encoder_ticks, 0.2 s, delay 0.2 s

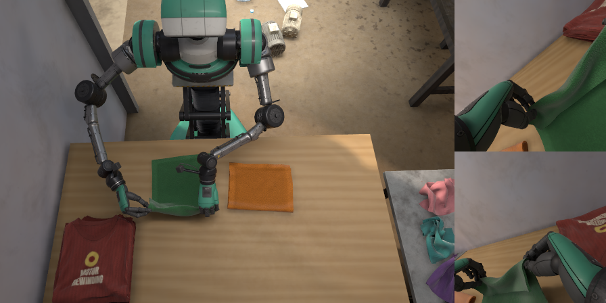R joints 56 56 -56 82 124 -20 8, 653 -200 945, 21 87 -44, 98 -17 13, 0, tips 16 41 125, 23 53 126, 4 51 126, -13 47 122, -27 49 109. L joints 65 17 -61 83 19 -74 56, 643 14 893, 17 0 -99, -99 0 -17, 2, tips 17 -41 123, 21 -58 125, 4 -57 125, -13 -53 122, -28 -55 110. Torso joints 238. Base. Camera 955 96 2176, -40 1 -92, 2 100 0
2683,2682,1411,2984,3463,1816,2142,0,16,41,125,23,53,126,4,51,126,-13,47,122,-27,49,109,2792,2238,1352,2989,2260,1206,2682,2,17,-41,123,21,-58,125,4,-57,125,-13,-53,122,-28,-55,110,238,0,0,2048

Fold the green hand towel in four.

2753,2592,1371,2848,3400,1778,2144,0,16,58,119,21,41,122,4,46,123,-13,48,122,-27,49,109,2805,2176,1355,2820,2286,1290,2634,0,16,-50,119,21,-51,123,4,-55,124,-13,-54,122,-28,-56,110,238,0,0,2048
